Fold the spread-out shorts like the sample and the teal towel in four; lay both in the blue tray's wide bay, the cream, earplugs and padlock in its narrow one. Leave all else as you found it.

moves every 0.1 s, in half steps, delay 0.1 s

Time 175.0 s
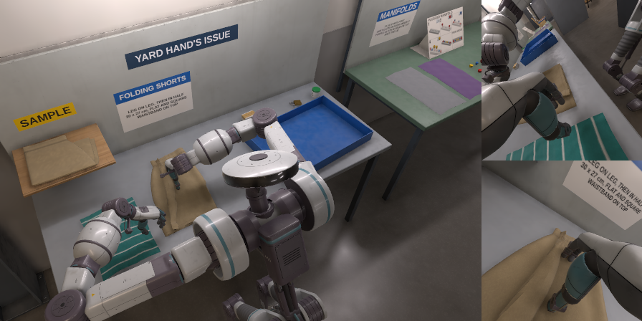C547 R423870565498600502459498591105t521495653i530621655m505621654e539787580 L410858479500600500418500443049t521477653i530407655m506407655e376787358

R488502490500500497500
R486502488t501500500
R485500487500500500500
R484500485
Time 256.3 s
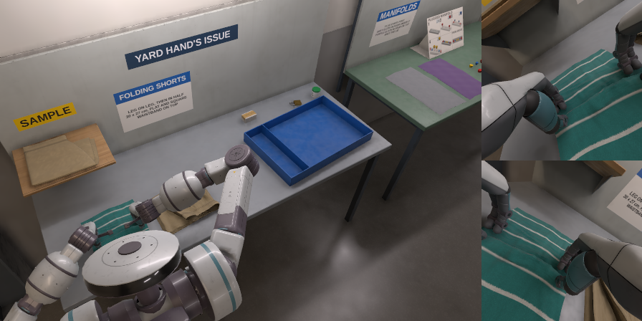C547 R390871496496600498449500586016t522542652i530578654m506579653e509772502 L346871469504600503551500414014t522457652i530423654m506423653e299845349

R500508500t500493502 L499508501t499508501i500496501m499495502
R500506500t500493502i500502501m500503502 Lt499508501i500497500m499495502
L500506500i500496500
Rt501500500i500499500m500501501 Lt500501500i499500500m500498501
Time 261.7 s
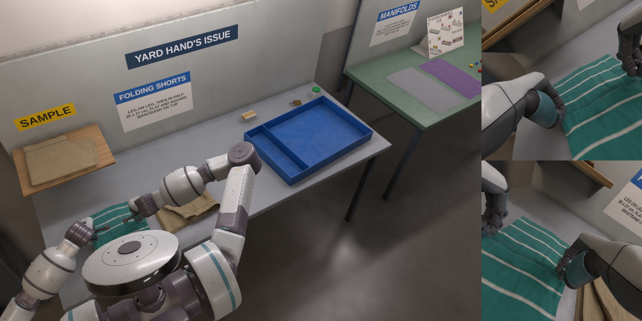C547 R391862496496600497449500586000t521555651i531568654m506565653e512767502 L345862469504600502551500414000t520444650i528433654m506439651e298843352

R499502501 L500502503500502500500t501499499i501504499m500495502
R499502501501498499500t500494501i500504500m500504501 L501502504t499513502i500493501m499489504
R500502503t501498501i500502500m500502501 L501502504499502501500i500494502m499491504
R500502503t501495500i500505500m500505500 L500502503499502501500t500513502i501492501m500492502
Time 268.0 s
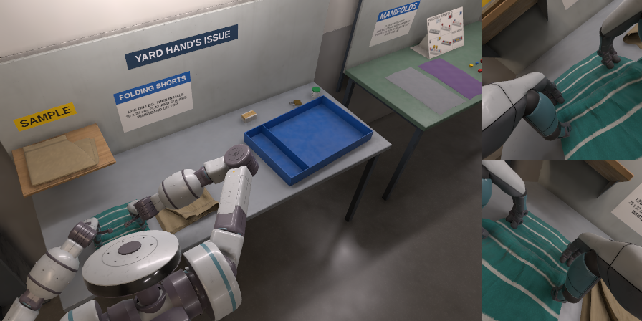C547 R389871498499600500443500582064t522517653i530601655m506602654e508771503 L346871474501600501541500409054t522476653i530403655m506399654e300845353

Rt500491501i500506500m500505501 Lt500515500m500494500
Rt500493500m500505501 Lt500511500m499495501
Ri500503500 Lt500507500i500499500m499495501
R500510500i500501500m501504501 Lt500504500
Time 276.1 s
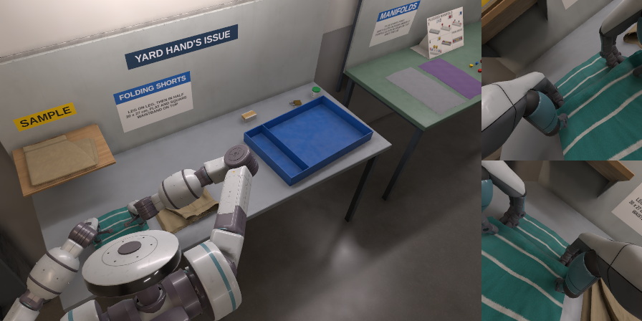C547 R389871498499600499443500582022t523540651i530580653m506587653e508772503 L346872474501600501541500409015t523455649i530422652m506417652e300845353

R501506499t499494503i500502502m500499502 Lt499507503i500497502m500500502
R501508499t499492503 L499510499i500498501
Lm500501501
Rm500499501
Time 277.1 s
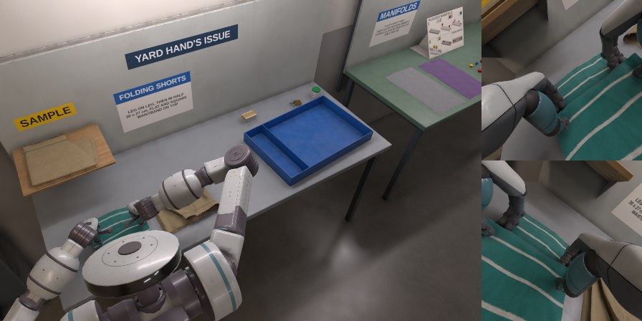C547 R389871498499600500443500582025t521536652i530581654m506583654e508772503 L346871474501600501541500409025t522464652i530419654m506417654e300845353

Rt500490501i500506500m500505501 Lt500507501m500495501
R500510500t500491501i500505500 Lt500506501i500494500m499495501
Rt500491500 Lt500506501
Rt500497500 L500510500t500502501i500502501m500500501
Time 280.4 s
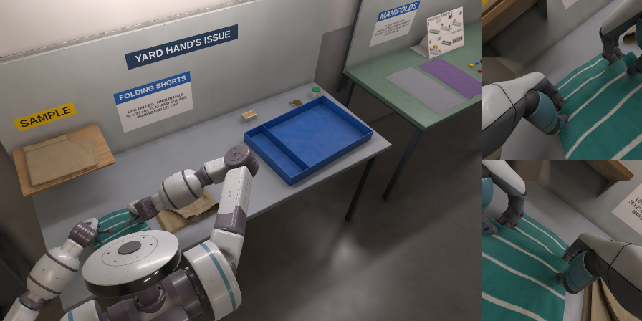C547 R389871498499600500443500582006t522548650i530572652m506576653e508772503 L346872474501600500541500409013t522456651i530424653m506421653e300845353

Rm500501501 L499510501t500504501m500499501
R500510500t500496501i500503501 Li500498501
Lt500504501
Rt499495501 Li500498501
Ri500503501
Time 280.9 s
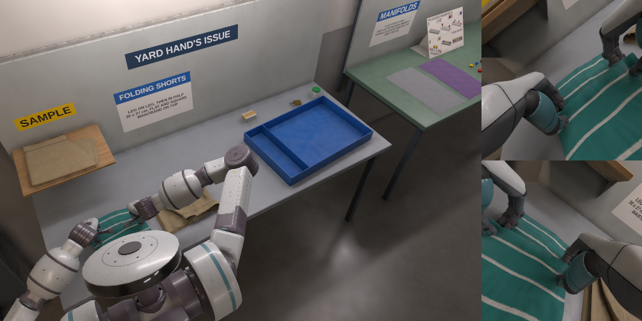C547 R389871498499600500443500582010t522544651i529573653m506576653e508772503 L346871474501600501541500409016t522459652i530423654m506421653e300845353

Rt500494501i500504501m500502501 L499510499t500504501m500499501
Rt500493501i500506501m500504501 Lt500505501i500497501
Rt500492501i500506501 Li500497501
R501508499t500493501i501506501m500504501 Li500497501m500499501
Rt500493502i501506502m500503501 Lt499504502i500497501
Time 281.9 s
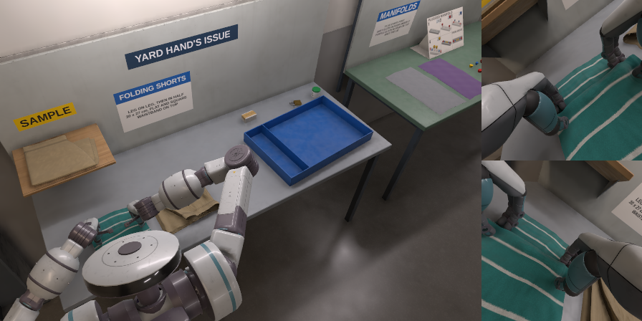C547 R389871498499600499443500582015t522541652i530576653m506578653e508772503 L346871474501600501541500409015t522459652i530424654m506422654e300845353

Rt501514495i499491497m500495498 L499508499t501486496i500509497m500504499
R501508499t501507498i500495499m500497500 L499510499t501491497i500507498
Rt500502500i500498500m500499501 Lt500496499i500504499m500501500
Rt500499501i500499500m500500501 Lt499500500i500502500m500500501
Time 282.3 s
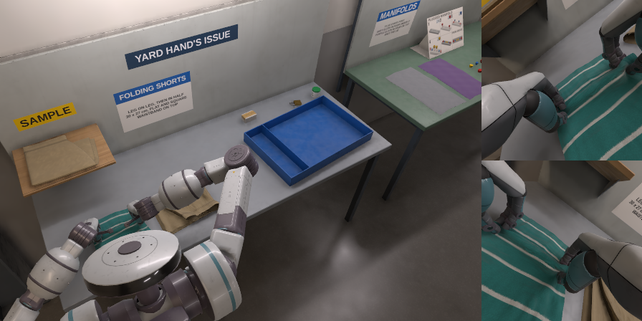C547 R389871498499600500443500582000t523552649i530571652m506573652e508772503 L346872474501600501541500409001t523450650i530430652m506427652e300846353

R500510500t499497502i500500501 Lt499503501i500500501m500499501
hold
Rt499495501i500502501m500501501 Lt499503501i500499501
Rt499494502i500505502m500503502 Lt500499500i500501500m500500501
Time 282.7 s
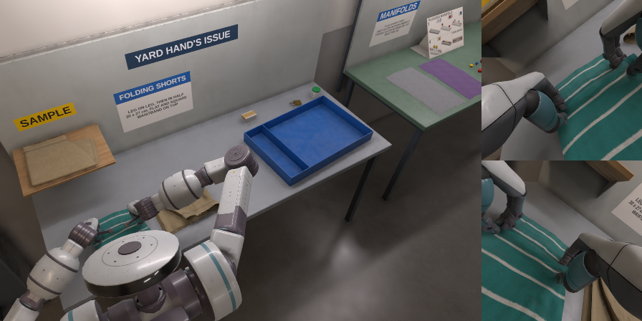C547 R389871498499600500443500582002t522549651i530570653m506573653e508772503 L346872474501600501541500409002t522452651i530431653m506427653e300846353

Rt499492502m500502502 Lt500494499i500504499m500501500
Rt500495502i500502501m500500501 Lt501487496i500508497m500504499
R501510501t500503500i500499500 Lt502484494i499511496m500505498
Rt501510497i500494498m500497499 Lt501486495i499510497m500505499
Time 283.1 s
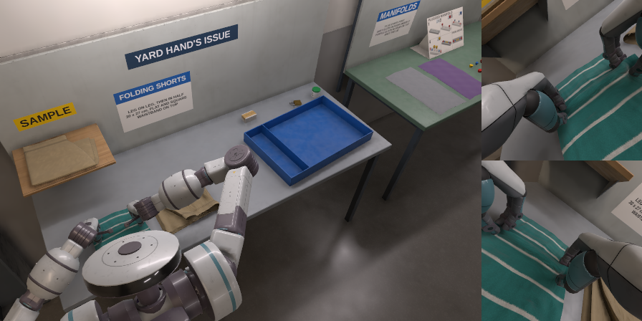C547 R389871498499600500443500582007t521545652i530572654m506573654e508772503 L346872474501600501541501409001t522451651i530431653m506428653e300846353

Rt501513496i500492498m500496499 Lt501488496i499509497m500503499
Rt502515495i500491497m500495498 Lt502482493i500513495m500505498
R501508499
Rt502521492i499487495m500494498 Lt503476490i500517493m500507497
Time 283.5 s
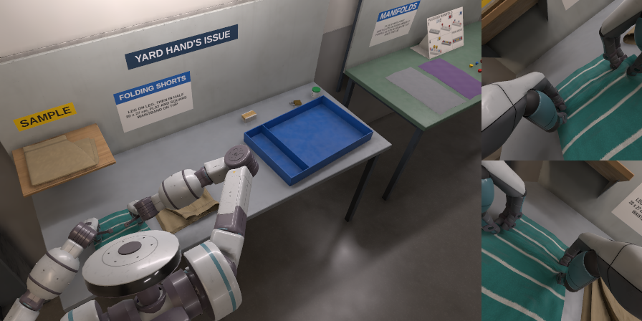C547 R389871498499600500443500582000t522549651i530569653m506571653e508772503 L346872474501600501541501409000t522451651i529431653m506430652e300846353

Rt502522491i499486494m500493497 Lt503475490
R501510501t503526489i499483493m500492497 Lt503474489i499518493
Rt503527488i499482493 L500510500i499519492m501506498
R501510501m501492496
Rt503528487i500481492 Lt503473489i498520492m501506498
Rm501492496 Lt502473488m500507497
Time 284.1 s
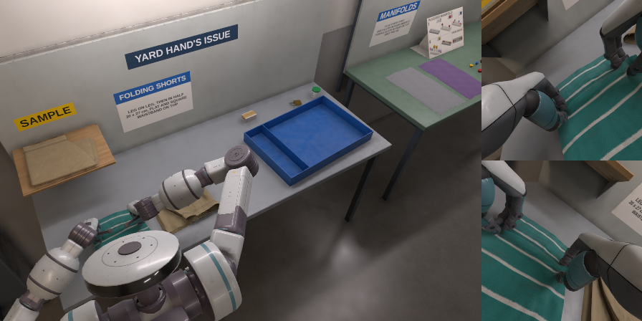C547 R389871498499600500443500582000t522550652i529569654m505569653e508772503 L346871474501600501541501409000t523450651i532431654m506433652e300846352

Ri500481492
L497510500i500522491m500507497
Lt505472488
Li502522491
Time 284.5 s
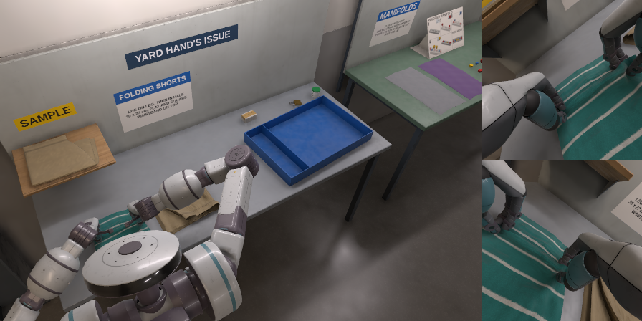C547 R389871498499600500443500582000t523551651i531569654m506569653e509772503 L346871474501600501541501409000t520450651i527431654m506434652e300846353

Lm501507497
Lt506471487m501508497
Li501523490
hold
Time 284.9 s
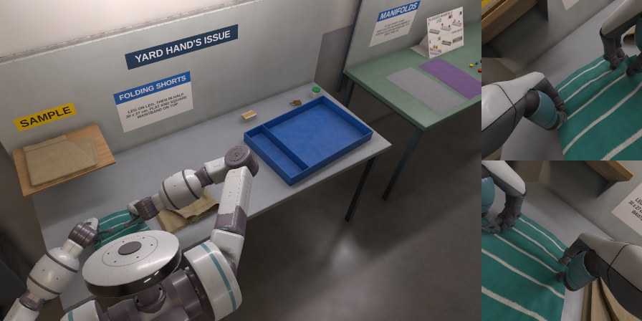C547 R389871498499600500443500582000t522551651i531569654m506569653e508772503 L346871474501600501541501409000t521450652i528431654m506434653e300845353

hold
hold
R500502500 L497504500
R501496501 L497498500
R501488501 L497490500
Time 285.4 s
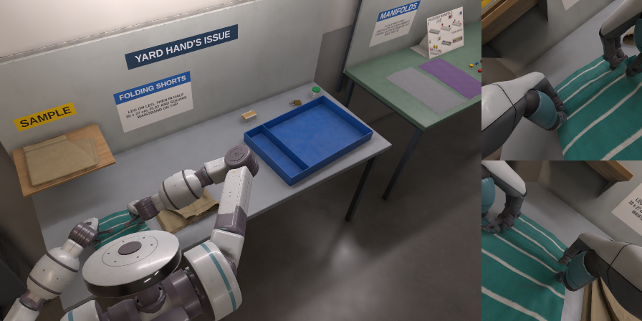C547 R389871498499600499443500582000t522551651i531569654m506569653e509772503 L346871474501600501541500409000t520450652i526431654m506434653e300845353

R503480500 L497482497
R501474499 L500474497
R501472499 L500472497
R501472501 L499472499
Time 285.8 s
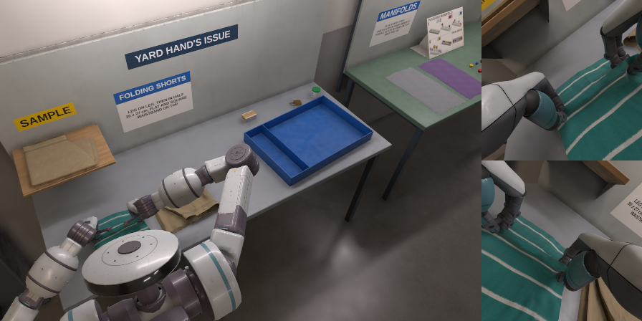C547 R389868498499600499443500582000t522551651i531569654m506568653e509770502 L346868474501600500541500409000t520450652i526431654m506434653e299844354

R501472501m501492497 L499472499
R501474499 L499472499
R503474497 L499472499
R501474499 L499476499
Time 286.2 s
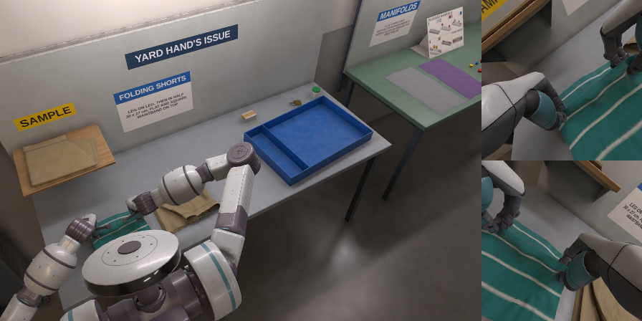C547 R390862498499600499443500582000t522551651i531569654m506568653e511768502 L346862474501600501541500409000t520450652i526431654m506434653e299843355

R501476501t503528487e503478497 L500476500
R501480501e503482497 L500480500
R500484500 L499482499
R501490499
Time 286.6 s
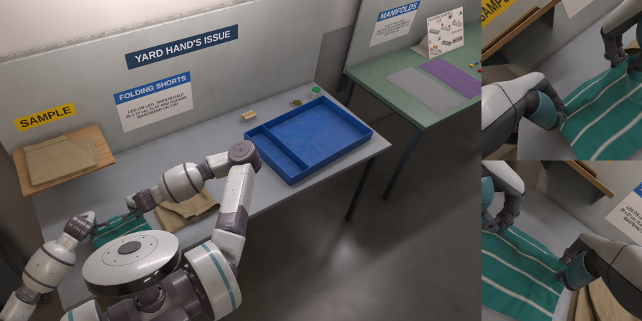C547 R390857498499600499443500582000t522551652i531569654m506568653e512764501 L346858473501600500541500409000t520450652i526431654m506434653e298841357

Ri498480491
hold
hold
R501492501 L499490499
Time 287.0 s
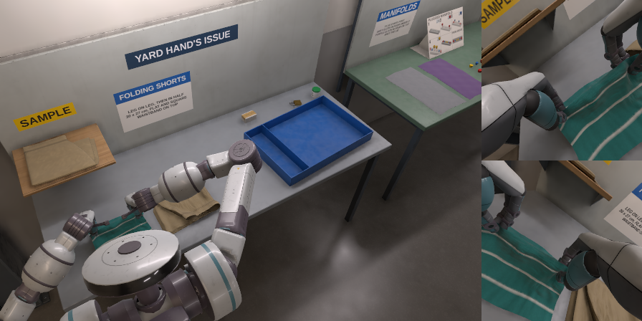C547 R390856498499600499443500582000t523551652i532569654m506568653e512764501 L346856473501600500541500409000t520450652i526431654m506434653e298841357

R500482500 L500480497
R501474499 L502472496e493484510
R503472494499500499500 L503472494499500499500
R505470493 L503470494
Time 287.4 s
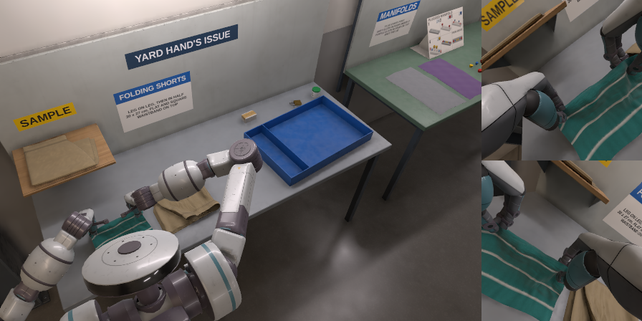C547 R390852497499600499443500582000t523551652i532569654m506568653e513762501 L346852473501600500541500409000t520450652i526431654m506434653e297839358

R505468493497500497500 L505470493496500498500
R505470490 L505470490
R506468489497500500500e505476493 L506468489
R508468485496500498500e507474493 L509468486497500497500
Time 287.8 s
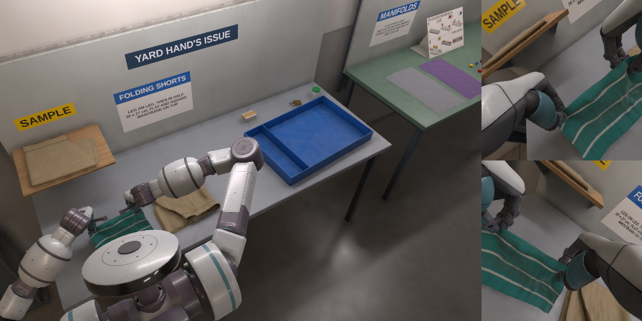C547 R391846495500600498443502582000t523551652i532569654m506568653e514759500 L347846471502600499541498409000t520450652i526431654m506434653e296837361

R509468483i497481492 L511468482496500498500
R512470478494500497500 L512470478494500497500
R515470475m500492496 L515470475
R517470471494500497500i497480491 L518470470494500497500
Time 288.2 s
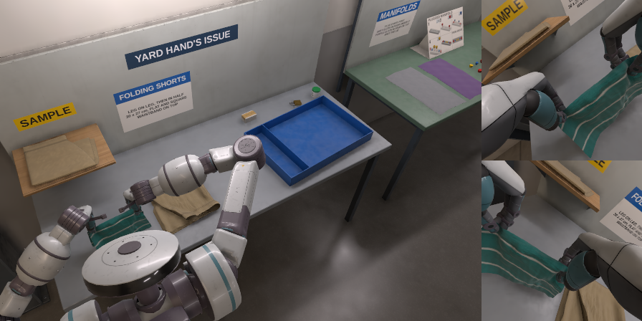C547 R393840491501600495443505582000t523551652i531569654m506568653e516755499 L349840467504600496541495409000t520450652i526431654m506434653e296835362

R518474467m500492496 L520472465494500497500e493482504
R520480463494500497500 L518478464494500497500e485468498
R521484464494500497500 L518484464493500498500e475456493
R520490465493500495500 L517490465493500498500e472450490
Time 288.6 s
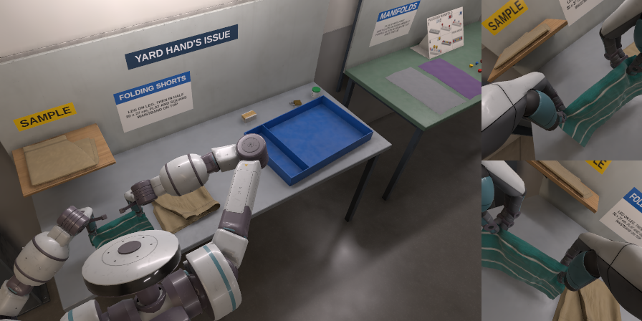C547 R397835485503600492443508582000t520551651i527570654m506568653e519752497 L353835461505600494541492409000t520450652i526431654m506434653e294831363

R520494468 L520494465494502497500e475454488
R520496468496500496500 L518498467493500495500e481464488
R518498467494500497500 L517498465493500495500e485468489
R518496467493500495500 L516498467494500497500e484464488
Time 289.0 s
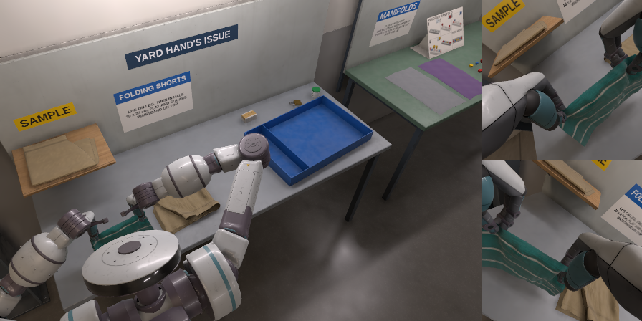C547 R401833478505599489443512582000t520551651i527570654m506568653e521751497 L358834454507599490541488410000t520450652i526431654m506434653e289823361

R520500468 L516498467494500497500e486472488
R517498471494500497500 L515498469494500497500e486468491
R517500471494500497500 L515500472494500497500e485464489
R517500474494500497500 L514500474494500497500e486468491
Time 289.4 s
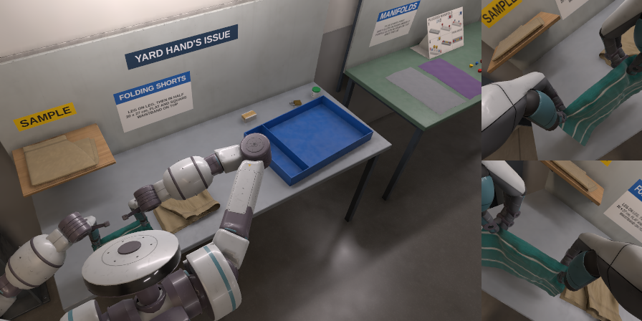C547 R404833471507599485444516581000t520551651i527570654m506568653e522750496 L361833447509599487541484410000t520450652i526431654m506434653e287817359

R515500475 L514500474
R514500476497500497500 L512500475496500498500
R512500481497500497500 L511500479496500498500
L505500487
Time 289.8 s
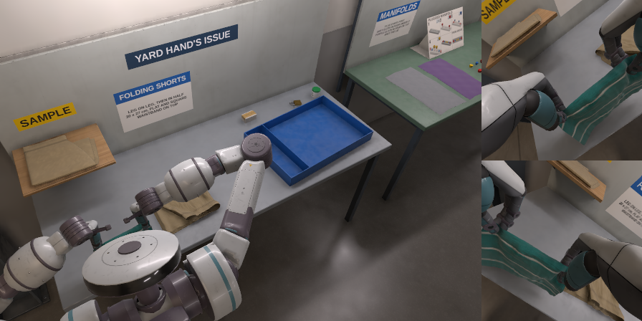C547 R407833466508598483444519581000t520551651i527570654m506568653e523750496 L364833442510598484540481410000t520450652i526431654m506434653e285813358

R504502496
hold
hold
hold
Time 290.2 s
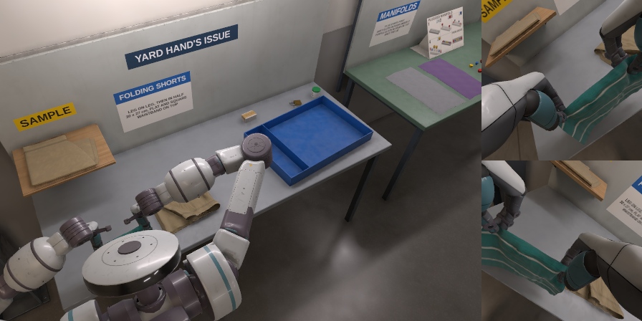C547 R408833465509598482444519581000t520551651i527570654m506568653e523750496 L365833441510598483540480411000t520450652i526431654m506434653e285813357

hold
hold
hold
hold
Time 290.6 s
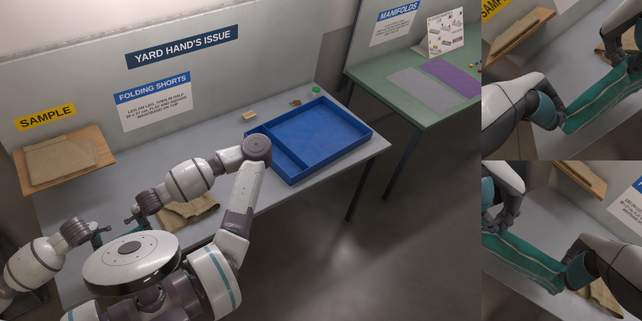C547 R408833465509598482444520581000t520551651i527570654m506568653e523750496 L365833441511598483540480411000t520450652i526431654m506434653e285813358

hold
hold
hold
hold
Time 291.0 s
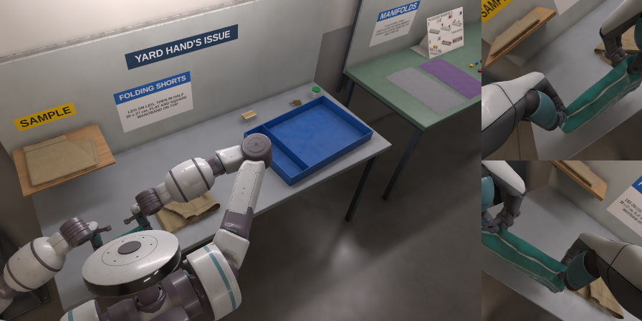C547 R408833465509598482444520581000t520551651i527570654m506568653e523750496 L365833441511598483540480411000t520450652i526431654m506434653e285813358

hold
hold
hold
hold
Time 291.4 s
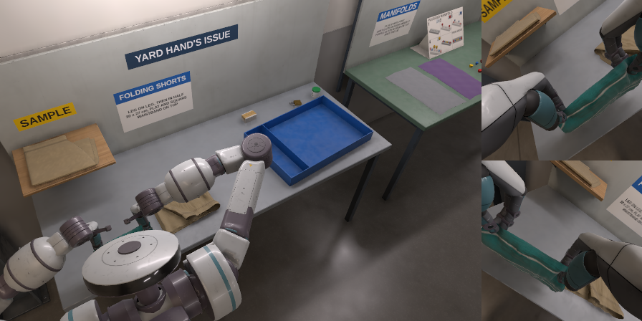C547 R408833465509598482444520581000t520551651i527570654m506568653e523750496 L365833441511598483540480411000t520450652i526431654m506434653e285813358

hold
hold
hold
hold
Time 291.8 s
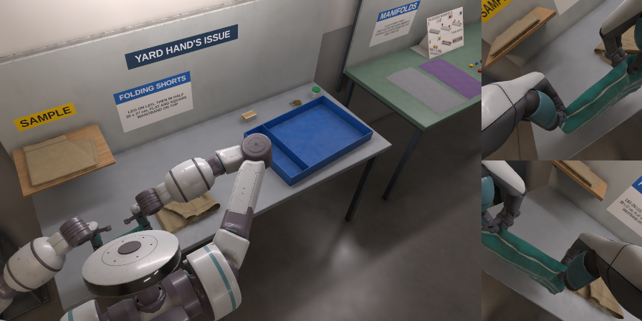C547 R408833465509598482444520581000t520551651i527570654m506568653e523750496 L365833441511598483540480411000t520450652i526431654m506434653e285813358

hold
hold
hold
hold
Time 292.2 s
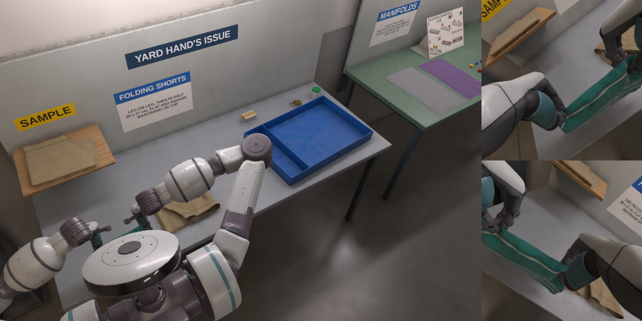C547 R408833465509598482444520581000t520551651i527570654m506568653e523750496 L365833441511598483540480411000t520450652i526431654m506434653e285813358

hold
hold
hold
hold
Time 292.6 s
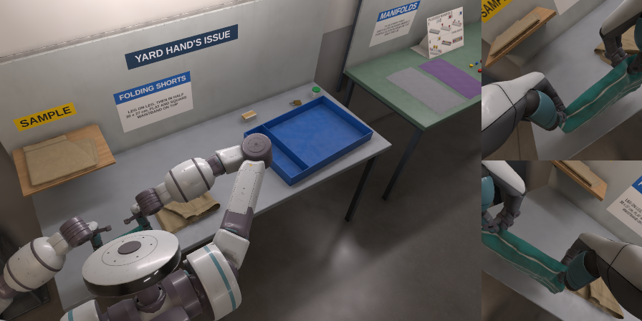C547 R408833465509598482444520581000t520551651i527570654m506568653e523750496 L365833441511598483540480411000t520450652i526431654m506434653e285813358

R495506507499500499500 L495506507
R492512512 L492512512499500499500
R489518518496500498500 L489518518497500497500
R489520521 L488518522496500498500
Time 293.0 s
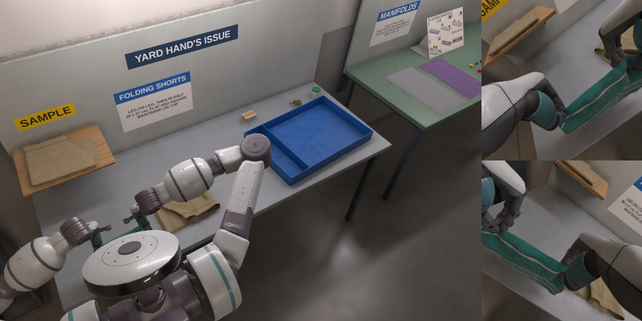C547 R407834466509598482444520580000t520551651i527570654m506568653e522750496 L364835442511598483540480411000t520450652i526431654m506434653e285813358

R488520522496500498500e490504504 L489520524496500498500
R486520524 L489520524
R485522525496500498500 L486522524497500497500
R485524525496500498500 L485524525497500497500
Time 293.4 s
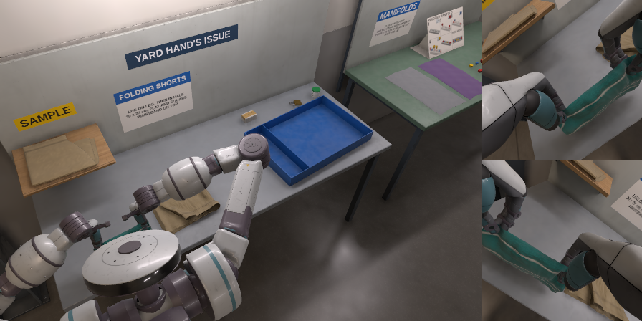C547 R404838470510597479444523580000t520551651i527570654m506568653e520751497 L362838447512597480540477411000t520450652i525431654m506434653e286815358

R483524526494500497500 L485524528494500497500
R483524529494500497500 L486524529494500497500
R483526529494500497500 L485526531494500497500
R485528531494500497500 L482528530494500497500
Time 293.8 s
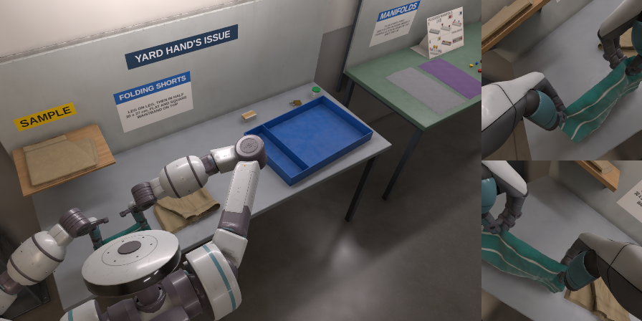C547 R401843476513596475445528579000t520551651i527570654m506568653e517754498 L359843452515596476539472412000t520450652i525431654m506434653e287817360

R482526530494500497500 L483526532494500497500
R482528530493500495500e477510508 L483526532494500497500
R482528530493500495500e477508508 L483528532494500497500
R483528532494500497500e479510506 L482530530493500495500
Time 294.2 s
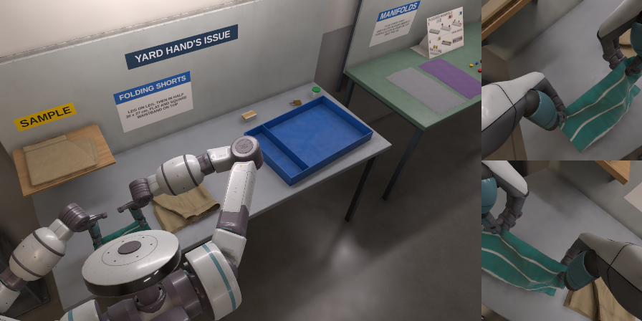C547 R398848481516594471446533577000t520551651i527570654m506568653e514757500 L356849458517594472538467414000t520450652i525431654m506434653e288819362

R482528530494500497500e479510506 L483530532493500495500
R482530530494500497500 L485530531494500497500e506508516
R482528530494500497500 L483526532494500497500
R483526529494500497500 L482524530494500497500
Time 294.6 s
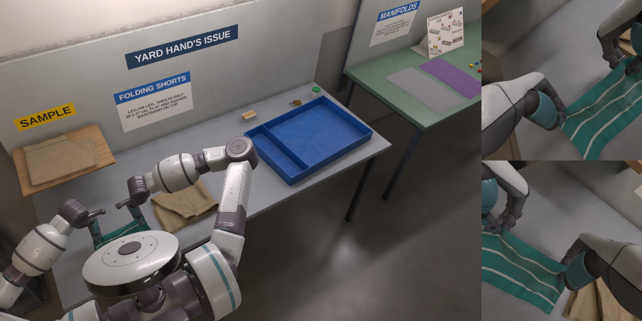C547 R394854487518593467447538576000t520551651i527570654m506568653e509759501 L352854464519592467537462415000t520450652i525431654m506434653e290822365

R486534526493500495500 L485534525494500497500
R485528528494500497500 L485528528496500498500
R485526528494500497500 L486526526494498497500
R486524524496500498500 L488526525494500497500
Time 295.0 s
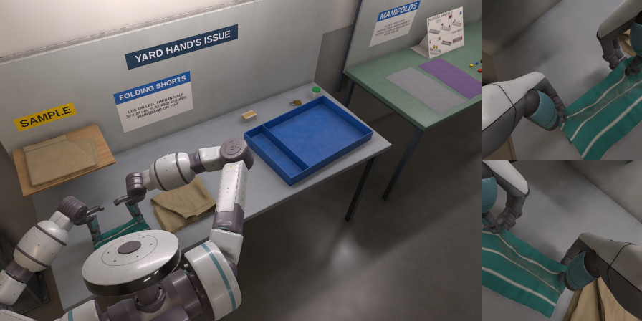C547 R391860493521590463448542574000t520551651i527570654m506568653e504761502 L349860469521590463536458417000t520450652i525431654m506434653e292822368

R486524524496502498500 L486524524497500497500
R488522522496502498500 L488522522497500497500
R488520519496500498500 L489520521
R489518518 L491518519497500500500
